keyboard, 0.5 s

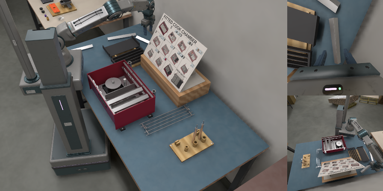R 28 1147 1699, 0 100 1, 61 -1 79, 56. Base. Camera 1252, 0 74 68, 100 0 0

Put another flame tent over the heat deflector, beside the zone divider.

> d4 f30 w2 k1
